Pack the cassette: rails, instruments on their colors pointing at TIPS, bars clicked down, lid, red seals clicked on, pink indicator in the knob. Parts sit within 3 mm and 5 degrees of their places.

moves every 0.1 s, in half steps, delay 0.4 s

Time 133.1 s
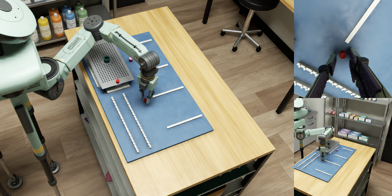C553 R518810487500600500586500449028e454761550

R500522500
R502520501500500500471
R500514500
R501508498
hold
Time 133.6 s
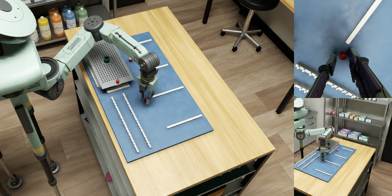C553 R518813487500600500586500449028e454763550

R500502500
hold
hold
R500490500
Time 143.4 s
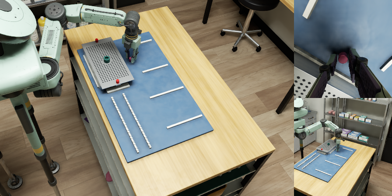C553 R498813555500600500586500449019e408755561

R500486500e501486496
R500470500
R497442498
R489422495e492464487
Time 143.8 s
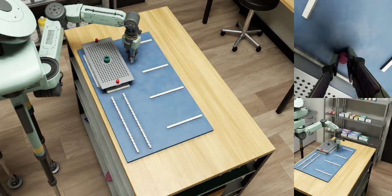C553 R498813555500600500586500449018e408755561

R466414486e473456483
R439424475e446462482
R417456465e424480484
R402486459e409494483
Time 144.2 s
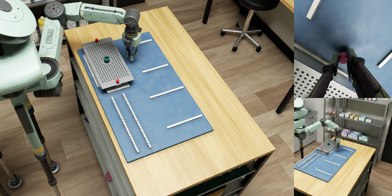C553 R497805555500600500586500449017e407750559

R402504459e408504482
R410506462e416506481
R434508472
R458508480
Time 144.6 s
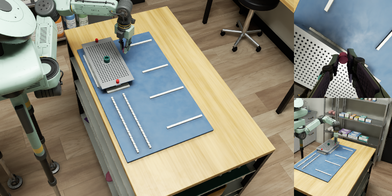C553 R482793548501600501586500449017e392745556

R482508490
hold
hold
hold
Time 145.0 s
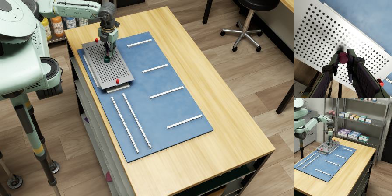C553 R468793543501600501586500449017e379746553

R500504500
R500510500
R500514500
R500514500
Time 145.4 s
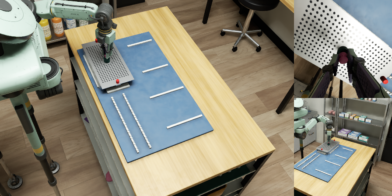C553 R467794542500600500586500449017e378747553

R500514500
R500514500
hold
hold
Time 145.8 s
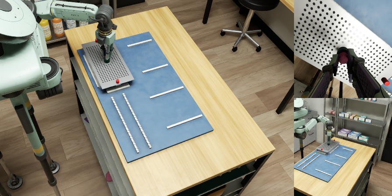C553 R467797542500600500586500449017e378748553

hold
R500510500e499496497
R500516500
R500518500
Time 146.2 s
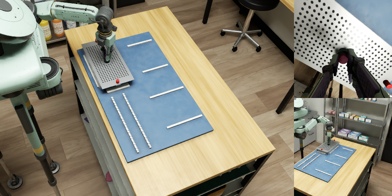C553 R467798542500600500586500449017e378749554

hold
R500510500
R500502500
hold
R500500500
hold
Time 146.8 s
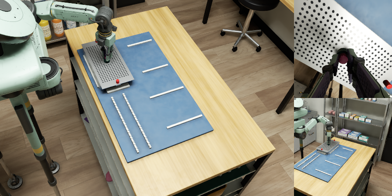C553 R467798542500600500586500449017e378748553

hold
R500500500500500500511
hold
hold
hold
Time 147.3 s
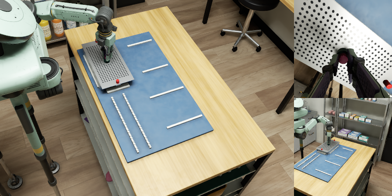C553 R467798542500600500586500449017e378748553

hold
hold
R500488500
R500470500
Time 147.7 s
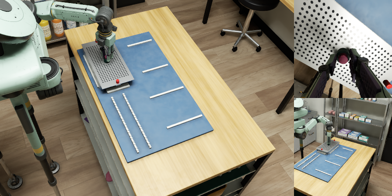C553 R467798542500600500586500449029e378748553

R502440504e507472490
R505418513500500500540e514468490
R512408535500500500540e527478499
R522414556500500500540e543496512
R529434574499500502540
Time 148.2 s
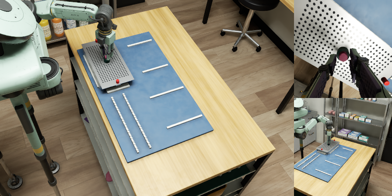C553 R467792542500600500586500449029e378746552

R530454579501500503540
R523474565502500501540
R515486542503500499540
R507494522501500498533
